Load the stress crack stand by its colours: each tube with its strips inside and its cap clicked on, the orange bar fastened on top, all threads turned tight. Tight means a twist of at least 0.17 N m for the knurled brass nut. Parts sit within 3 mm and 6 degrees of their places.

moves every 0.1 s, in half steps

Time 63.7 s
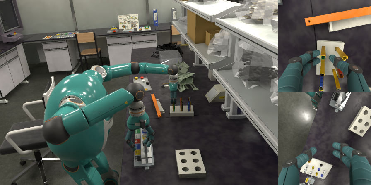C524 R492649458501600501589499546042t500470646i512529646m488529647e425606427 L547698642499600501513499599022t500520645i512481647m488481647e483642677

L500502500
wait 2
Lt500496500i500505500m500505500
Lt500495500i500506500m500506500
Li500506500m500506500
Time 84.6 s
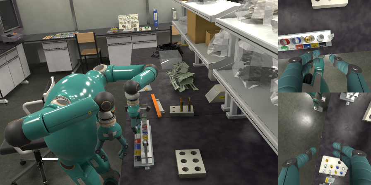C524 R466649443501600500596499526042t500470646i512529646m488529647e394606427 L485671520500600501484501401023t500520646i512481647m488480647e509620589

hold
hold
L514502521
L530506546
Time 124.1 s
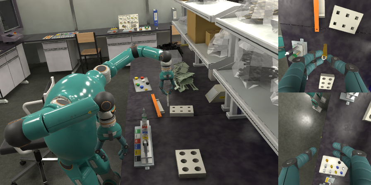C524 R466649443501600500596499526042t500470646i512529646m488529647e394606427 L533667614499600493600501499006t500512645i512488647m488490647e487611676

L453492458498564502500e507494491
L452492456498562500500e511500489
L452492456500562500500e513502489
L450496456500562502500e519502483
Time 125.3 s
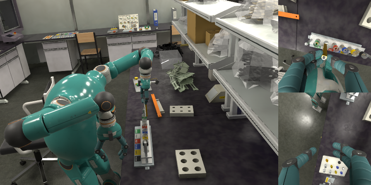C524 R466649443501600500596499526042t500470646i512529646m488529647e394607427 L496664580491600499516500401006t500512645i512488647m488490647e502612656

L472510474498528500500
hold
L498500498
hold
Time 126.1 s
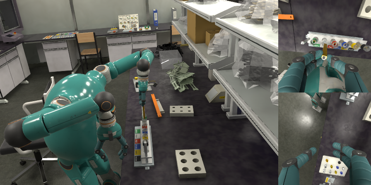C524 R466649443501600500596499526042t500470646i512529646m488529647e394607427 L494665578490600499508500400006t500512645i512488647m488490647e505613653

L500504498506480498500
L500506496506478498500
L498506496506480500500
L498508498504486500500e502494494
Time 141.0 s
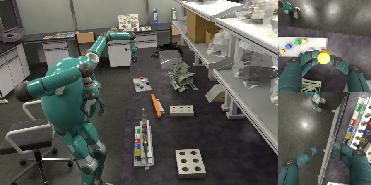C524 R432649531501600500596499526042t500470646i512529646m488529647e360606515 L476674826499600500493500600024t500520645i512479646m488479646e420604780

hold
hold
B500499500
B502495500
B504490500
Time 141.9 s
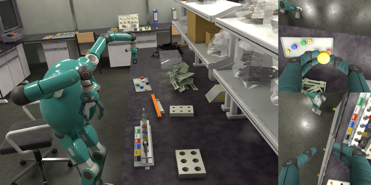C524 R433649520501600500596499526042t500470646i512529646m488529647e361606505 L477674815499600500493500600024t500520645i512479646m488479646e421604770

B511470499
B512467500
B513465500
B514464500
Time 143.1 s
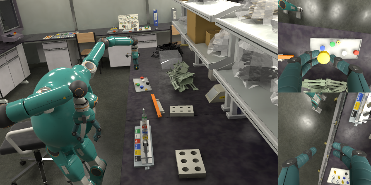C524 R436649475501600501597499526042t500470646i512529646m488529647e363606460 L481674770499600500493500600024t500520645i512479646m488479646e424604725

B505485499
B504490500
B502495500
hold
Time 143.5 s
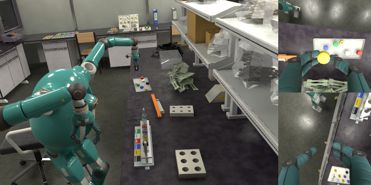C524 R436649470501600501597499526042t500470646i512529646m488529647e363606455 L482674766499600500493500600024t500520645i512479646m488479646e425604720

hold
hold
hold
L502500494
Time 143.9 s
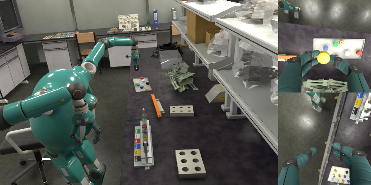C524 R436649471501600500597499526042t500470646i512529646m488529647e363606455 L482674766499600500493500600024t500520645i512479646m488479646e425604720

L502500472500504500500
L502500446500510500500
L503498419500514500500
L506500399500516500500
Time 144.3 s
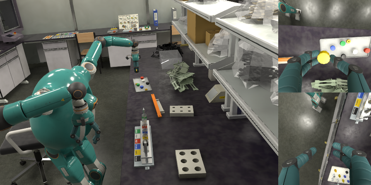C524 R435649471501600500597499526042t500470646i512529646m488529647e363606455 L482674752499600500501500600024t500520645i512479646m488479646e419600719

L505500391500516500500
L505502391498518500500
L505502391498518500500e484494499
L505502391500518500500
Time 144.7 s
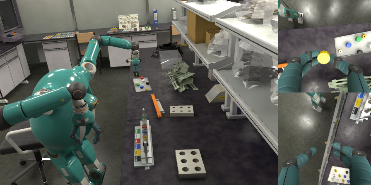C524 R436649471501600500597499526042t500470646i512529646m488529647e363606455 L484674727500600501515499599024t500520645i512479646m488479646e413596719

L505500391500518500500
L505500391498520500500
L505502391498520502500t500490497i500511497m500510497
L507502391498518502500
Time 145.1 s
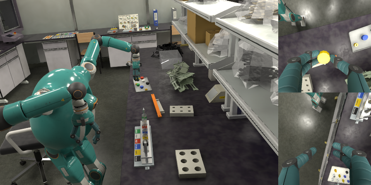C524 R435649471501600500597499526042t500470646i512529646m488529647e363606455 L485675703499600501529499596024t500520645i512480646m488480646e414596718

L507502391498518500500
L505500391498520500500
L505500391500520500500
L507500391500520500500
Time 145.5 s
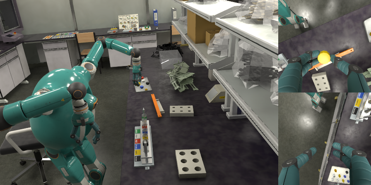C524 R435649471501600500597499526042t500470646i512529646m488529647e363606455 L486675679499600501543499590023t500521645i512480646m488480646e424600718

L507500393498518500500
L507502391498518500500
L507502389500520500500
L507500391500520500500e591540464
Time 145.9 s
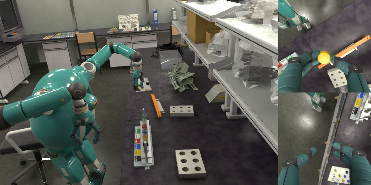C524 R436649471501600500597499526042t500470646i512529646m488529647e363606455 L488675655499600501556499583023t500521645i512480646m488480646e441610715

L507500391498520500500e586530453
L505500391498520500500e586534445
L505504391498520500500e587536431
L507502391500520500500
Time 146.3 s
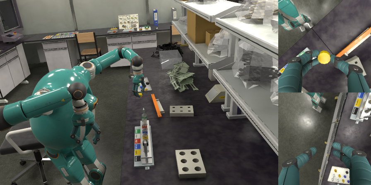C524 R436649471501600500597499526042t500470646i512529646m488529647e363607455 L489675631499600501568500573023t500521645i512480646m488480646e461618702

L507500391500518498500
L505504391498518500500
L505504391498520500500
L507502391500520500500
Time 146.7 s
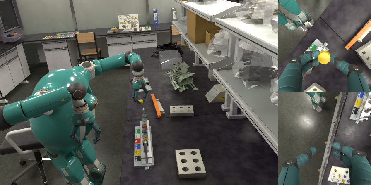C524 R436649471501600500597499526042t500470646i512529646m488529647e363606455 L491676607499600501578500562023t500521645i512480646m488480646e476623682

L507502389500520498500
L505504391500518498500
L505504391498518500500
L505506391498520500500
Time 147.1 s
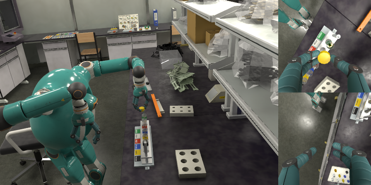C524 R436649471501600500597499526042t500470646i512529646m488529647e363606455 L492677582499600501586500550023t500521645i512480646m488480646e484626658

L507506391500520500500
L507506391500518498500
L505508391498518498500
L505510393498518498500
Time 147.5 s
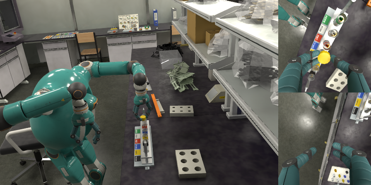C524 R436649471501600500597499526042t500470646i512529646m488529647e363606455 L494679558500600501593500537023t500521645i512480646m488480646e484627634

L505514393498520500500
L506518399498518500500
L506526423500514498500
L504528452500510498500
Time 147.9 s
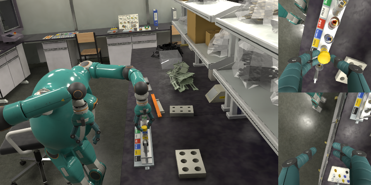C524 R436649471501600500597499526042t500470646i512529646m488529647e363606455 L495683539500600501597500526023t500521645i512480646m488480646e478628612

L502518478498506498500
hold
hold
L500500500
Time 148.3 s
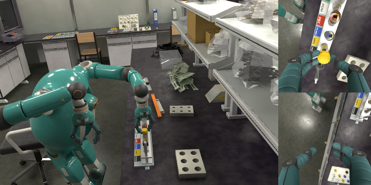C524 R436649471501600500597499526042t500470646i512529646m488529647e363606455 L495685537500600500597500524023t500521645i512480646m488480646e476629609

hold
L496500500 B502500500
L490500503 B505500500
L486500505 B508500500
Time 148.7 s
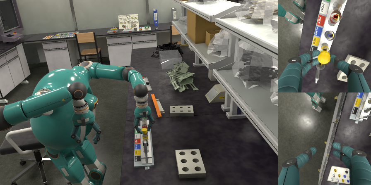C524 R437649470501600500597499526042t500470646i512529646m488529647e364606455 L495685537501600500597499524023t500521645i512480646m488480646e478629609

L482502505 B511500500
L476500506 B512500500
L477500508 B513500500
L477500508 B513500500
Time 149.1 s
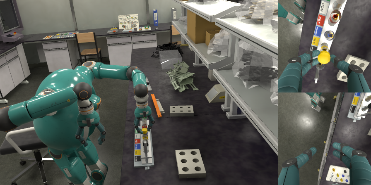C524 R442649469501600500597499526042t500470646i512529646m488529647e369606453 L495685537501600500597499524023t500521645i512480646m488480646e484629611

L476500506 B512500500
L480500506 B510500500
L486500505 B508500500
L492500503
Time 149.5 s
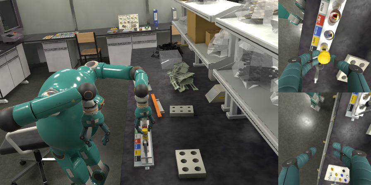C524 R446649468501600500597499526042t500470646i512529646m488529647e374606452 L495685537500600500597500524023t500521645i512480646m488480646e489629611

hold
hold
hold
L500500500
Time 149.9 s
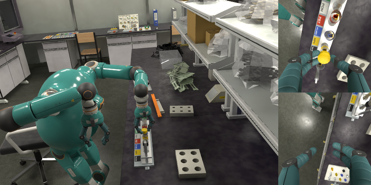C524 R446649468501600500597499526042t500470646i512529646m488529647e374606452 L495685537500600500597500524023t500521645i512480646m488480646e489629611

hold
hold
hold
L502504502500500504500
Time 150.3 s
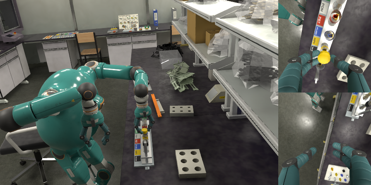C524 R446649468501600500597499526042t500470646i512529646m488529647e374606452 L495685537500600500597500524023t500521645i512480646m488480646e489629611

L502510504501500508500t500480492i500515495m500514495
L502514504501500508500t500471485i500523490m500521491
L500516502t500471485m500522491
L500518500t500471486i500524490m500523491
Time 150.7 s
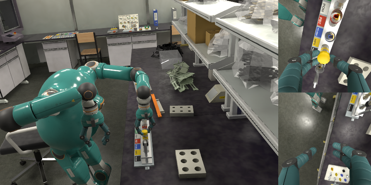C524 R446649468501600500597499526042t500470646i512529646m488529647e374606452 L495688538496600500597504524022t500519645i512480646m488480646e489632611

L500522500i500525490
L500526500m500524490
L500530500
L500532502t500471485i500524490m500523491
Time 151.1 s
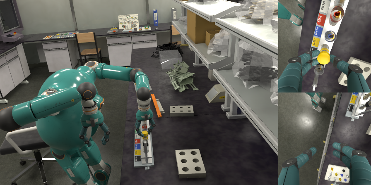C524 R446649468501600500597499526042t500470646i512529646m488529647e374606452 L495690537496600499597504524021t500519644i512480646m488481645e489633611

L500528502
L498512502t500469483i500526489m500524490
L498498502t500468483m500525490
L498492500500506500500i500527489
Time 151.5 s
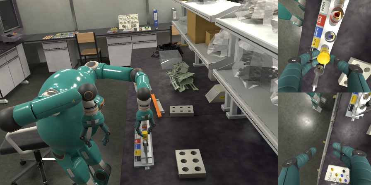C524 R446649468501600501597499526042t500470646i512529646m488529647e374607452 L495690538496600500597504523021t500519644i512480646m488480646e489633611

L500488500500510500500i500527488
L505482494506508505500
L511482487513504511500
L515490483517500515500
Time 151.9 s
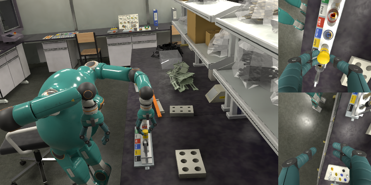C524 R446649468501600500597499526042t500470646i512529646m488529647e374606452 L497686536490599507598508519021t500519644i512480646m488480646e487631606

L517498483517500515500
L504502496504500504500
L489500511489500489500
L486500521483500483500
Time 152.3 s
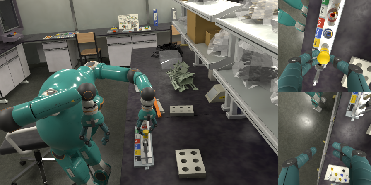C524 R446649468501600500597499526042t500470646i512529646m488529647e374606452 L497686536491599507598507519021t500519644i512480646m488480646e485630603

L487502517485500487500
L491506509491500493500
L496508502496500496500
L500510500
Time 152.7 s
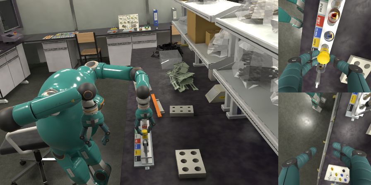C524 R446649467501600500597499526042t500470646i512529646m488529647e374606452 L495688538497600500598503518021t500519644i512480646m488480646e489631611

hold
hold
hold
L501494508492500503500
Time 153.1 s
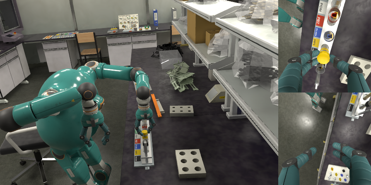C524 R446649468501600500597499526042t500470646i512529646m488529647e374606452 L495688538496600500598504518021t500519644i512480646m488480646e489631611

L503488518482500505500
L508492525477498508500t500469484
L506500522478500506500
L500502498500500500500
